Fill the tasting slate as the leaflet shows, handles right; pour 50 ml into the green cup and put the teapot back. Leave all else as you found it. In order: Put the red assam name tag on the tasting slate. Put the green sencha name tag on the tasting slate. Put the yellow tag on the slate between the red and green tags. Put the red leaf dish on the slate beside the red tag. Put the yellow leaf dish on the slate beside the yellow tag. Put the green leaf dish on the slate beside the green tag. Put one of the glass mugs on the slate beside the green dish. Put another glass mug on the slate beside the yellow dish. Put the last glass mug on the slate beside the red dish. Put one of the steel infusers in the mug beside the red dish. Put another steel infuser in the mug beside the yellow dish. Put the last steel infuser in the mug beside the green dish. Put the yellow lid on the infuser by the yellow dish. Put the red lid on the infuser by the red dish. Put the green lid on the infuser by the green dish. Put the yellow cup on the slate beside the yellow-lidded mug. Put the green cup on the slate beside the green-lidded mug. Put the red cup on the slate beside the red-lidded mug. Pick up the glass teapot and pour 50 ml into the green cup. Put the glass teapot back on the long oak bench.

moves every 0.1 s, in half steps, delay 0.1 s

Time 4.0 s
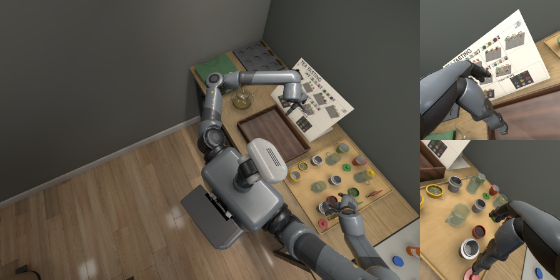C565 R633748280500600500574499567096t517487622i529606624m506607625r482607621e583635213 L596725399500600500425500434096t517513622i529394623m506393625r482393621e492685407

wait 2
Rr501490501
Rr504458495
Rr505437468
Rr503450449
Rr501479455
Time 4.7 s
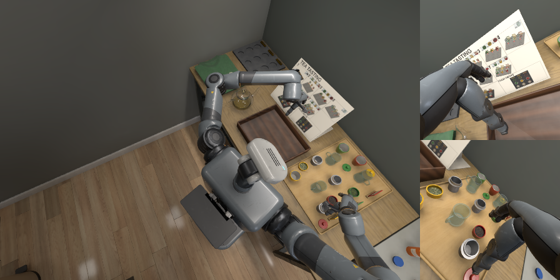C565 R633748280500600500574499567096t517487622i529606624m506607625r487549602e583635213 L596725399500600500425500434096t517513622i529394623m506393625r482393621e492685407

hold
Rr500500493
hold
R502500501r500500499
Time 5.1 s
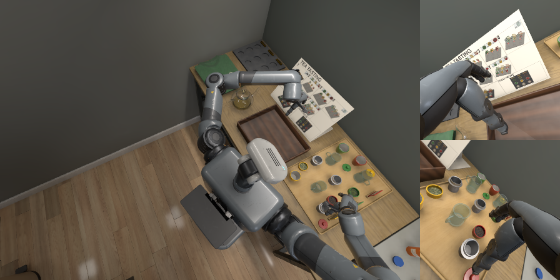C565 R633748280500600500574499567096t517487622i529606624m506607625r487540568e583635213 L596725399500600500425500434096t517513622i529394623m506393625r482393621e492685407

R511496505503502497500
R526490510508504493500
R545484516512508488500
R563480521515510485500
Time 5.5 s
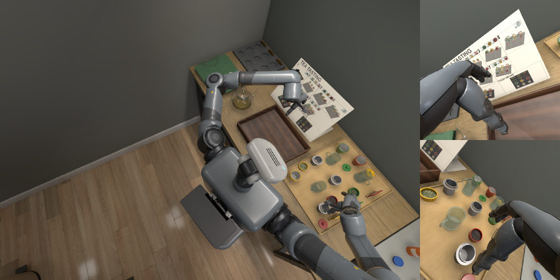C565 R639746282506600506576492564096t517487622i529606623m506607625r487540567e585637211 L596725399500600500425500434096t517513622i529394623m506393625r482393621e492685407

R579472524520514480500
R596464525524518476500e535544472
R608458524525522474500e540554470
R616456519527528473500e544564471
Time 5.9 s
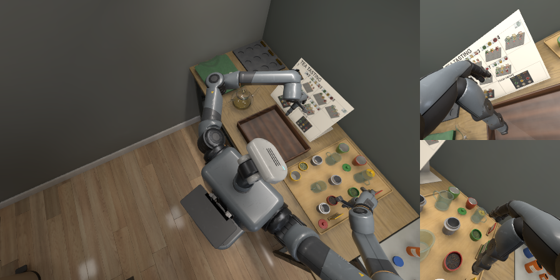C565 R659738288523595520581470551096t517487622i529606623m506607625r487540567e592646205 L596725399500600500425500434096t517513622i529394623m506393625r482393621e492685407

R624454512530534472500e548572476
R628454503530540472500e551580479
R629458492529546474500
R623470480529550478500
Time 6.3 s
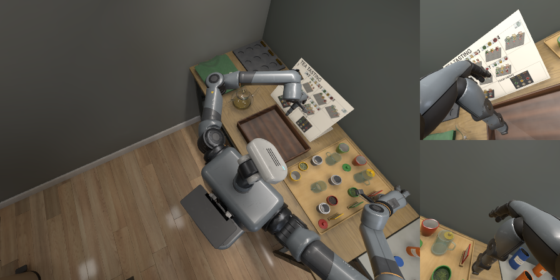C565 R687728289547583529583447518096t517487622i529606623m506607625r487540567e603662201 L596725399500600500425500434096t517513622i529394623m506393625r482393621e492685407

R616486471528554482500
R604502463524556486500
R589520459520560494500
R571540459519560502500
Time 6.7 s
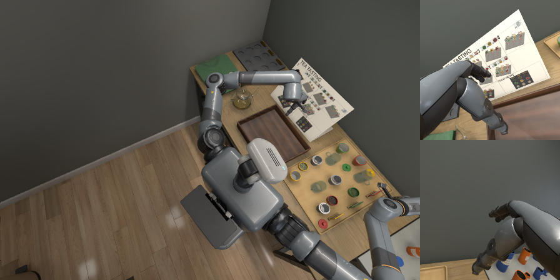C565 R710727281564574521577441475096t517487622i529606623m506607625r487540567e613684204 L596725399500600500425500434096t517513622i529394623m506393625r482393621e492685407

R552554466516558509500
R535556481515556515500
R520550500515554520500
R507544518518548523500e527574576
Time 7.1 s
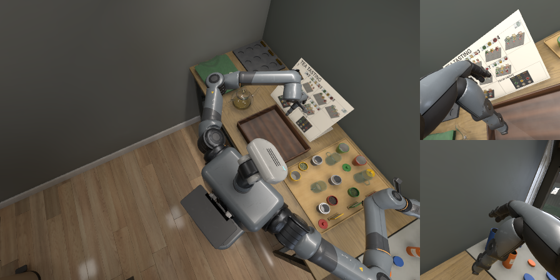C565 R719739276561579505565455439096t517487622i529606623m506607625r487540567e621702216 L596725399500600500425500434096t517513622i529394623m506393625r482393621e492685407

R493538534520542529500e523564580
R482538545520536533500e517552580
R473534551517528536500e513540578
R465534554513522534500e509532574
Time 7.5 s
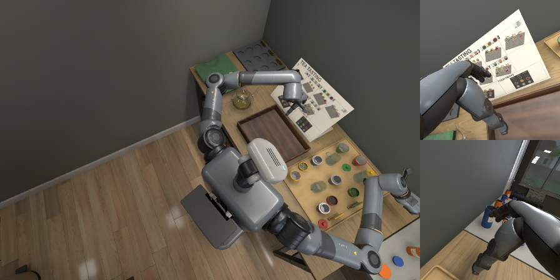C565 R716748285541591504553480418096t517487622i529606623m506607625r487540567e625714233 L596725400500600500425500434096t517513622i529394623m506393625r482393621e492685407

R461530553509516533500e506524566
R464526547508512530500
R469520541506508525500
R474514530505506518500
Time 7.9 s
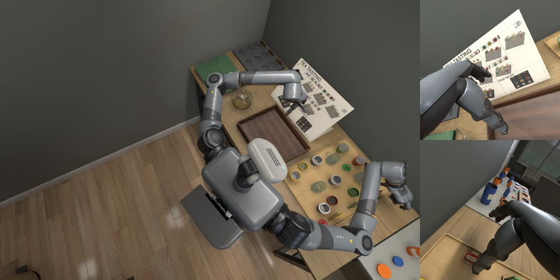C565 R707754295520598507548496412096t517487622i529606623m506607625r487540567e626718245 L596725400500600500425500434096t517513622i529394623m506393625r482393621e492685407

R483508519501504512500
R491502509
hold
hold
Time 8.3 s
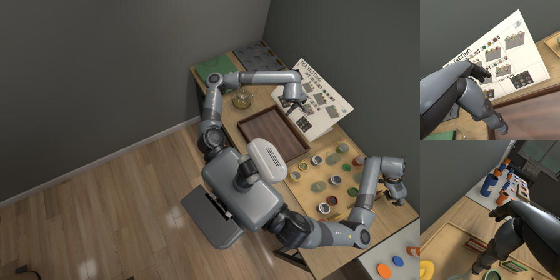C565 R705755298516599508547499411096t517487622i529606623m506607625r487540567e626718248 L596725399500600500425500434096t517513622i529394623m506393625r482393621e492685407

R500500500502500501500
hold
Rt500505502i499495501m500494500 L490498507498498499500
Rt500511502i499489501m500489500 L473494516496492498500
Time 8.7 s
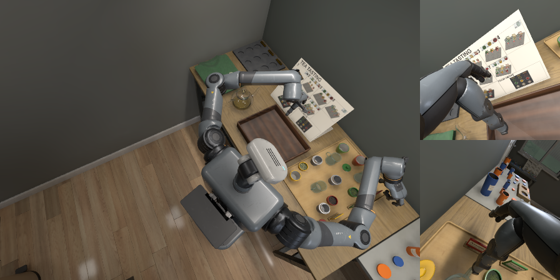C565 R705755298515599508546500411096t517488622i529604624m506606625r487540567e626718248 L596724400500600499425499433096t517513622i529394623m506393625r482393621e491685407

R498500499t500511501i499488501m500488500 L451490531495486498500
R498500499t500511500i499488500m500488500 L429486545494480495500
Rt500511500i499489500m500488500 L415484554492474494500
R498500499t500512500i499489500m500488500 L407484557489472495500
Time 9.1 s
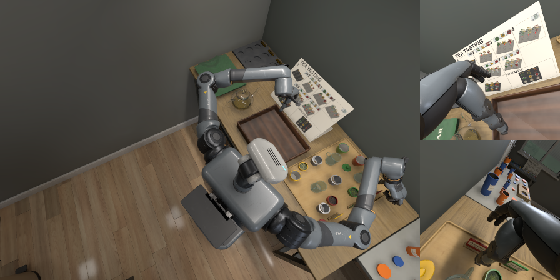C565 R705755298515599508546500411069t517503624i527588625m506589625r487540567e626718248 L582722408504600495436498423096t517513622i529394623m506393625r482393621e476683406

R500502500t500513500i499489500m500488500 L406484554491472496500
R500504500t500512500i499488500m500488500 L405486552495472498500
Rt500510500i499488500m500488500 L403488546496474500500
R501504498t500509500i499488500m500488500 L400490543498474504500
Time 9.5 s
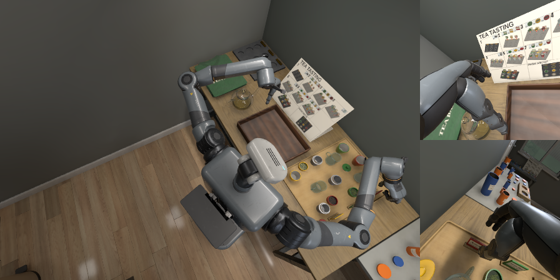C565 R705756298515599508547500411039t517518624i526573625m506574625r487540567e626719248 L562719419508599491453496412096t517513622i529394623m506393625r482393621e457675399

R501504498t500509500i499494500m500495500 L398494537499472506500
R498504499t500508500i500496500m500495500 L398498533501470507500
R500504500t500507498i500494498m500495498r500500499 L397504530500470509500
R500504500t500501500i500499500m500498500 L396510526500470511500
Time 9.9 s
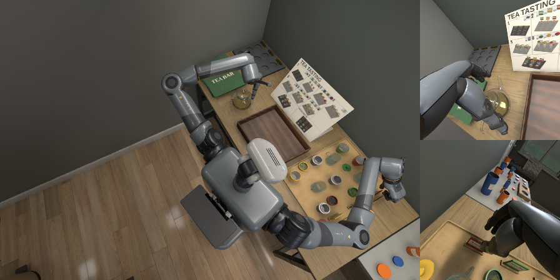C565 R705757298515599508547500411020t517528623i525564624m506565624r487540567e625719248 L539719427505600493473494404096t517513622i529394623m506393625r482393621e443665387

R500504500t500503499i500498499m500498499 L399520520499468513500
R500506500t501512497i500495499m500495499r500500498 L402532518498466514500
R500506500t500501500i500500501m500499500r500500501 L407546517494466513500
R500506500t499496501i500503501m500502501r500500501 L412560515491466509500
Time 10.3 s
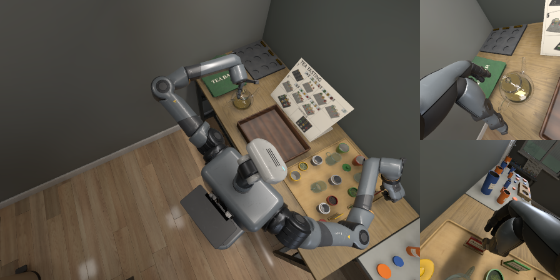C565 R705758298515599508546500411009t518535622i525561624m506561623r487540565e625719248 L518725431498600491498491400096t517513622i529394623m506393625r482393621e437658377

R500506500 L417570513490466509500
R500506500t500497501 L423576511490466507500
R500506500 L427580507489468504500e497506501
R500506500 L429582503489470504500
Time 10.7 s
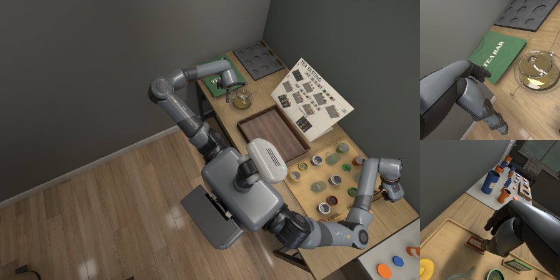C565 R705759298515598508547500411019t517529623i525565625m506564624r487540567e625720248 L501742433498598482524483404096t517513622i529394623m506393625r482393621e436657375

R500504500 L430582499490470502500
R500504500 L430584495490470502500
R498506499 L431586487488472501500
R498506499 L434586481488472501500
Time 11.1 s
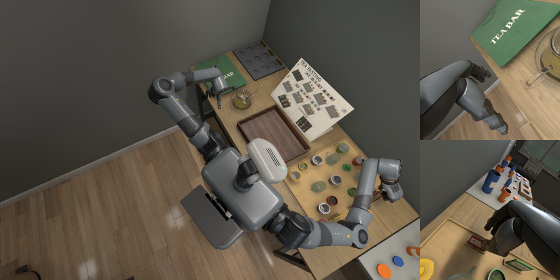C565 R705760298515598508546500411019t517529624i525565625m506565624r487540567e625720248 L486760431501597474544476413096t517513622i529394623m506393625r482393621e437658377

R500506500 L436584476491472500500
R500506500 L438584472491474500500
R500506500 L440584467490476502500
R500504500 L440584462490476502500
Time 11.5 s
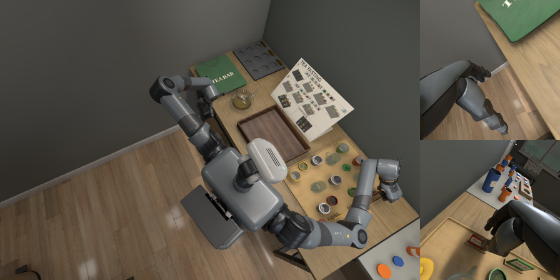C565 R705761298515598508546500411019t517529624i525565625m506565624r487540567e625721248 L473778425506594467560470426096t517513622i529394623m506393625r482393621e438662381

R500504500 L443582457490476502500
R500504500 L447580452490476502500
R498504499 L452580446491478500500
R500504500 L454580440491480500500
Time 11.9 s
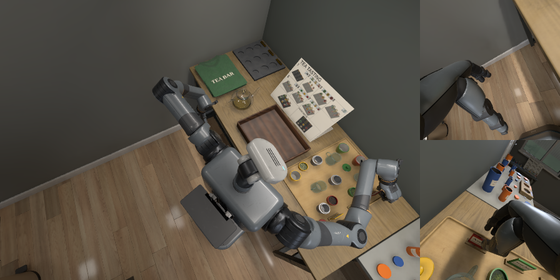C565 R705762298515599508546500411019t517529624i525565625m506565624r487540567e625721248 L462795415512592462573466440096t517513622i529394623m506393625r482393621e438669385

R500504500 L460578434490480502500
L463574431490480502500
R500502500 L465572427488482501500
R500502500 L465572427488482501500
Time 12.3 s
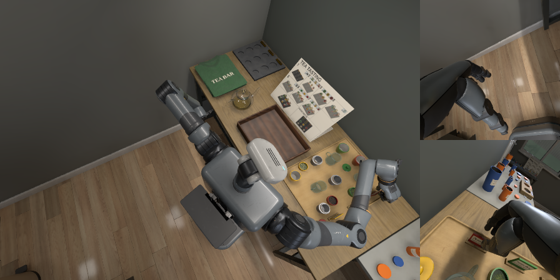C565 R705763298515598508546500411019t517529624i525565625m506565624r487540567e624721248 L453812400517588456581462454096t517513622i529394623m506393625r482393621e439678388

L466572428490482502500
R500502500 L469568431491484500500
L473556442493486501500e509544510
L481540459495490502500e506534507
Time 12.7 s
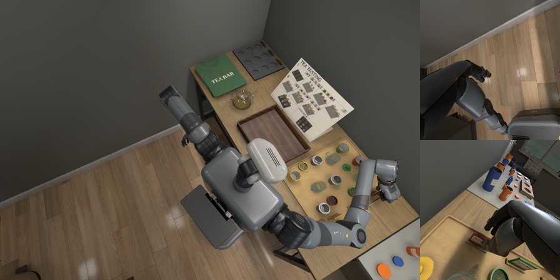C565 R705763298515598508547500411019t517529624i525565625m506565624r487540567e624722248 L447826385522585452586460468096t517513622i529394623m506393625r482393621e439689391

L491524476497494501500
hold
hold
hold
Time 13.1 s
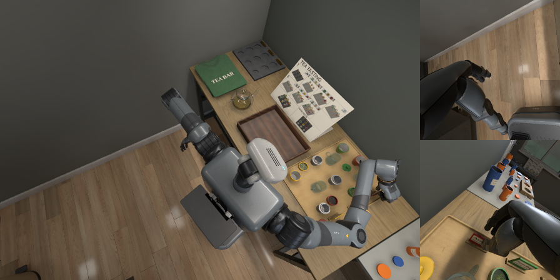C565 R705763298515598508546500411019t517529624i525565625m506565624r487540567e624721248 L446829382522585452587460470096t517513622i529394623m506393625r482393621e439692391

hold
R503514499 L500500500
R506528501
R504534500
R502528501
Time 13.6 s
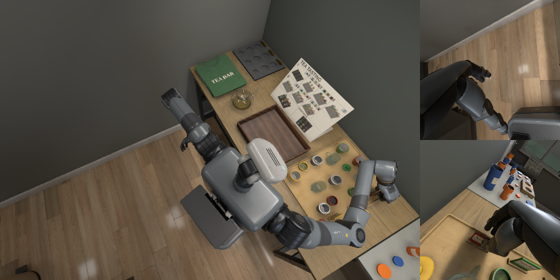C565 R705767298515599508546500411019t517529624i525565625m506565624r487540567e624723250 L446829382522585452587460470096t517513622i529394623m506393625r482393621e439692391

R500518500
hold
hold
hold
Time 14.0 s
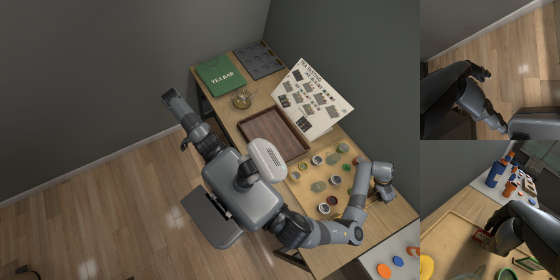C565 R706770298515599508547500411019t517529624i525565625m506565624r487540567e623724250 L446829382522585452587460470096t517513622i529394623m506393625r482393621e439692391

Rt500505500i500495500m500495500
hold
Rt500505500i499495500m500495500
Rt500505500i499494500m500495500
Rt500504500i499495500m500495500
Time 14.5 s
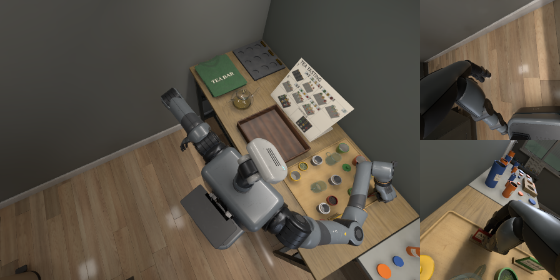C565 R706770298515598508546500411009t517534624i525559625m506559625r487540567e623724250 L446829382522585452587460470096t517513622i529394623m506393625r482393621e439692391

Rt500504500i499494500m500495500
Rt500505500i500495500m500495500
Rt500503499i500498499m500499499
Rt501509497i500496498m500497498r500500498
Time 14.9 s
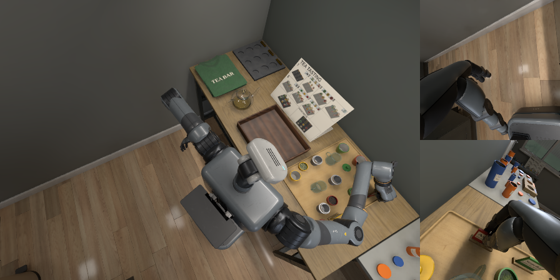C565 R706770298515598508546500411001t517537624i524554626m506554625r487540567e623723250 L446829382522585452587460470096t517513622i529394623m506393625r482393621e439692391

Rt502515494i500494496m500495496r500500497
Rt502515494i499492496m500493496r500500497
Ri499491497r500500497
Rm500493497r500500497
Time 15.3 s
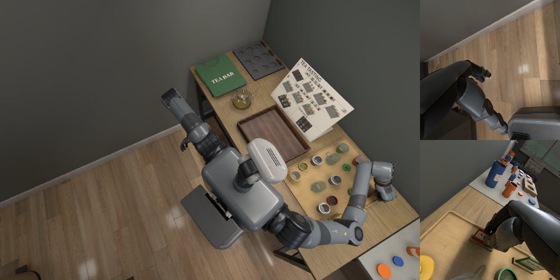C565 R706770298515599508546500411000t517539623i524554624m506554624r487540564e623724250 L446829382522585452587460470096t517513622i529394623m506393625r482393621e439692391

Rr500500497
Rr500500497
R500490500
R500474500t502515495r500501497
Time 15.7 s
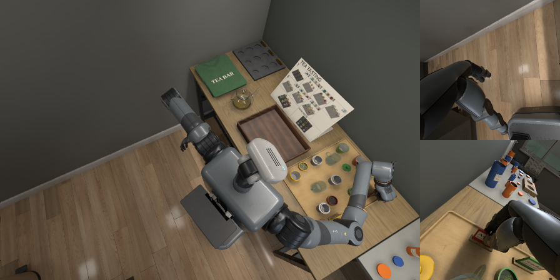C565 R706770298515599508546500411000t517538623i524554625m506554624r487540560e623723250 L446829382522585452587460470096t517513622i529394623m506393625r482393621e439692391

R498452495
R496434485
R493430462500498500500r500501499
R486438433
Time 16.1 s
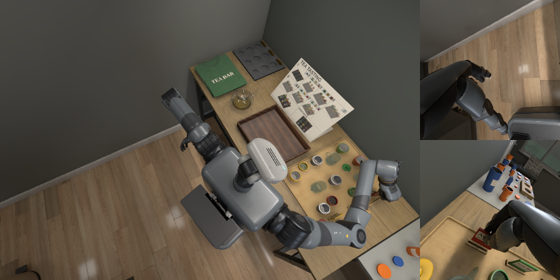C565 R705759296515598509547500412000t517538623i524554625m506554624r487541557e625720244 L446829382522585452587460470096t517513622i529394623m506393625r482393621e439692391

R481448410502498501500e490480406
R479456401502498501500e484474399
R478460398499496502500
R478462398
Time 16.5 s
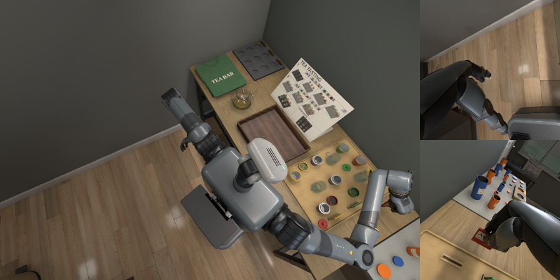C565 R701748277516598509549501413000t517539623i524554625m506554624r487542557e621716223 L446829382522585452587460470096t517513622i529394623m506393625r482393621e439692391

R478462398501498503500
R478462396
R477462395499498502500
R476460397500496500500
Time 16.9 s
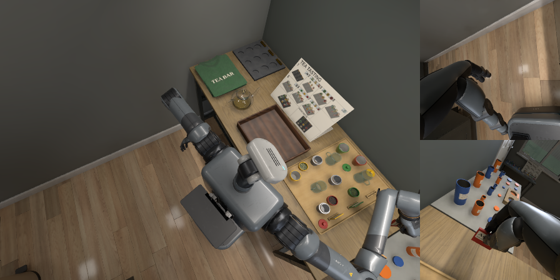C565 R696740255515598510550501414000t517539623i524554625m506554624r487542557e612708205 L446829382522585452587460470096t517513622i529394623m506393625r482393621e439692391

R477460400
R477460400499498502500
R479464405
R482468413499498502500
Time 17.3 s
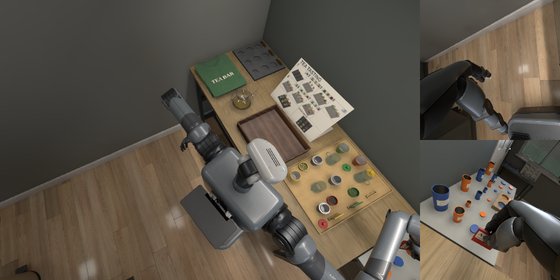C565 R691732234514598511553502415000t517539623i524554625m506554624r487542557e600707192 L446829382522585452587460470096t517513622i529394623m506393625r482393621e439692391

R485476430
R488482449
R493490471
R499496488
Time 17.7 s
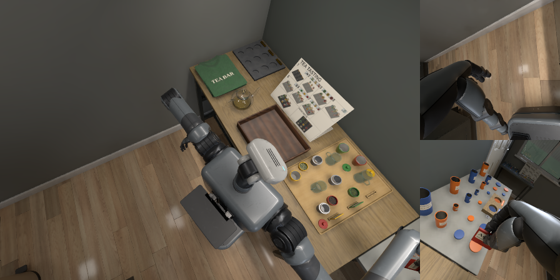C565 R688727220514598511554502416000t517539623i524554625m506554624r487542557e594710189 L446829382522585452587460470096t517513622i529394623m506393625r482393621e439692391

hold
hold
hold
B500500502
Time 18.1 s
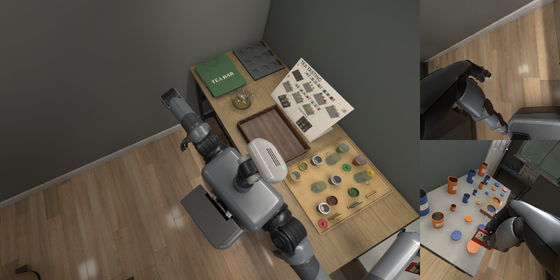C565 R688727220514598511554502416000t517539623i524554625m506554624r487542557e594710189 L446829382522585452587460470096t517513622i529394623m506393625r482393621e439692391

B499500508
B497500517
B495500528
R497498501 B494500537
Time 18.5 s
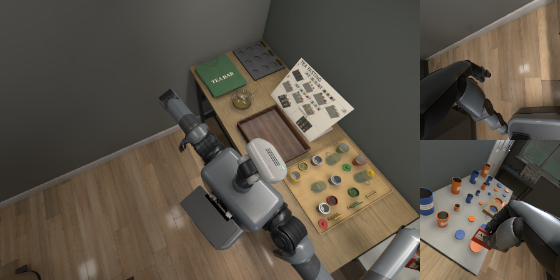C565 R690727227513598511557502418000t517539623i524554625m506554624r487542557e597710192 L441829378524585453588460474096t517513622i529394623m506393625r482393621e434692387

R498498504 L496500498 B493500545
B492500551
B491499558
B489499564
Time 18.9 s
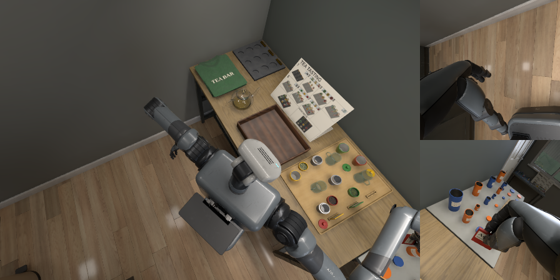C565 R693727253512598513569502427000t517539623i524554625m506554624r487542557e607709204 L424829365531585457591460487096t517513622i529394623m506393625r482393621e416692373

B488499570
R497500500 L498500499 B488499574
R499500502 B487499579
B487499581
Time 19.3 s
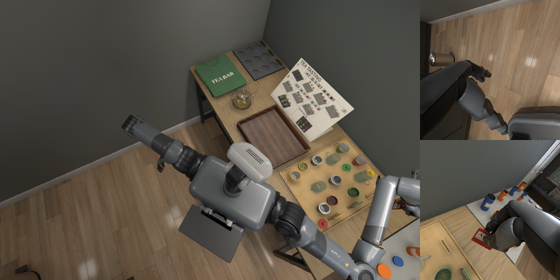C565 R690727290509598515583502444000t517539623i524554625m506554624r487542557e617709224 L403829341540585465591460507096t517513622i529394623m506393625r482393621e394692347

B486499583
B486499584
L499500498 B486499584
B487499582
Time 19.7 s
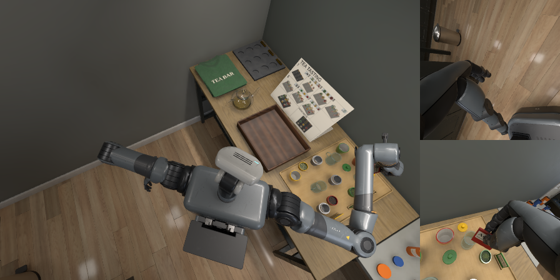C565 R678727331505598517594502466000t517539623i524554625m506554624r487542557e623709249 L387829309547585476587460530096t517513622i529394623m506393625r482393621e377692313

B487499579
R501500502500498500500 B488499576
R502500499 B488499572
B489499567
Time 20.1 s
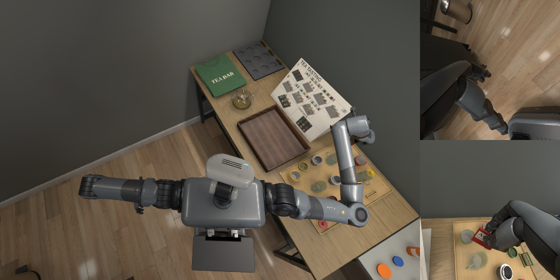C565 R658727365500598517599501489000t517539623i524554625m506554624r487542557e623709272 L380829277551585487578460549096t517513622i529394623m506393625r482393621e369692279

B490499560
L500500502 B491499553
B492499546
R502500498 B494499538
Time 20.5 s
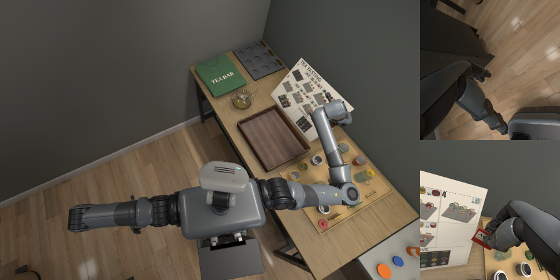C565 R639727385498598517600501506000t517539623i524554625m506554624r487542557e620709289 L379829254553585496569460561096t517513622i529394623m506393625r482393621e368692253

R502500498e502494496 B495499529
L500500502 B497499520
R502500500i499490496m500494498r500501500 B498499512
R502500500500502500500 B501499505
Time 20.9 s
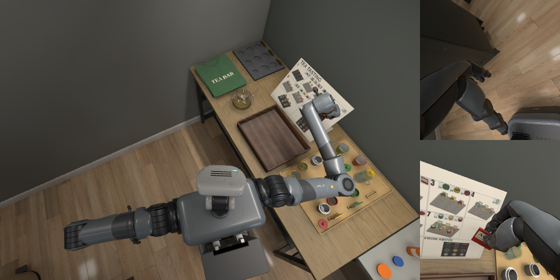C565 R630727393497598517599501512000t517539623i524554625m506554624r486542557e618709295 L380829245553585499564460565096t517513622i529394623m506393625r482393621e369692243

L500498502 B506499502
B513499503
R500502504 B521500507
B528500511
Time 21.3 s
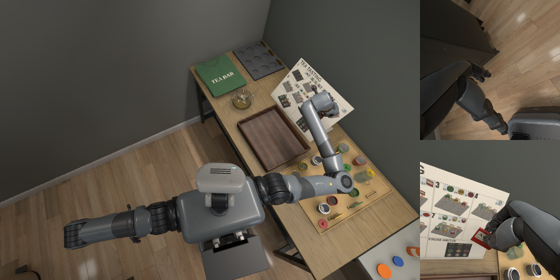C565 R629726397497598517599501512000t517538623i524554625m506554625r486543557e616709300 L378829249553585500564460565096t517513622i529394623m506393625r482393621e367692247

R498502504 B536500514
B543500516
B549501518
B554501520
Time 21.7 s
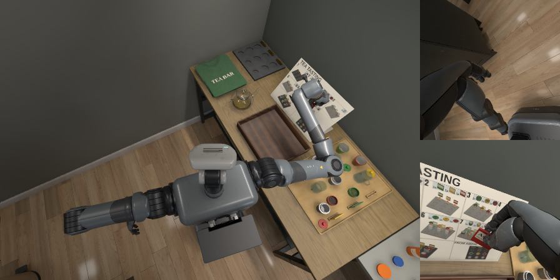C565 R619727419496598517599501515000t517538623i524554625m506554625r486543557e610709321 L374829262553585501562460568096t517513622i529394623m506393625r482393621e363692260

B559501520
R498500504 L500502500 B564502520
B567502522
B570502521
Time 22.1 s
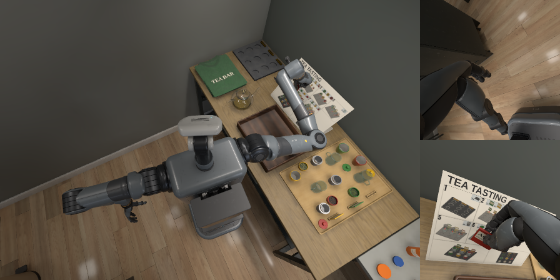C565 R602727452495598517598501521000t517538623i524554625m506554625r486543557e598709353 L366829280553585504558460571096t517513622i529394623m506393625r482393621e355692278

R498500500 B572502520
B573502521
B572502521
B572502519
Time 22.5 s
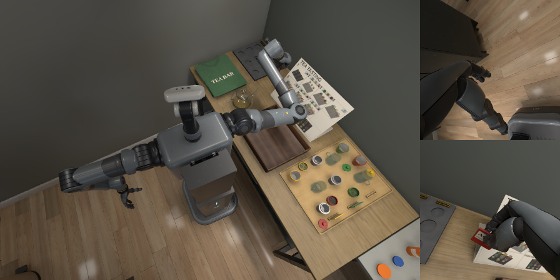C565 R580727488494598516596501527000t517538623i524554625m506554625r486543557e582709389 L355829302552585508554460575096t517513622i529394623m506393625r482393621e344692298

B570502518
R500498498 B568502517
L500500500 B564502516
B561501515
